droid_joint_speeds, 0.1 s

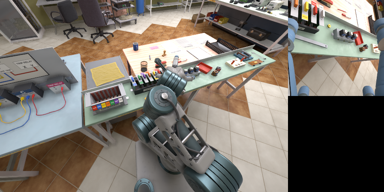R joints -46 13 -67 143 71 41 64, 396 -44 367, 73 -38 -57, -38 -92 14, 160, tips 0 -93 158, 93 0 158, 0 93 158, -93 0 158. Torso joints 575. Base. Camera 11 155 738, 59 -6 -80, -10 -99 0

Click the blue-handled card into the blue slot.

[-0.10, 0.10, -0.05, -0.03, 0.05, 0.01, -0.08, 0.00, 0.000, 0.000, 0.000, 0.000, 0.000, 0.000, 0.000, 0.000, 0.000, 0.000, 0.000, 0.000, 0.000, 0.149, 0.002, 0.37]
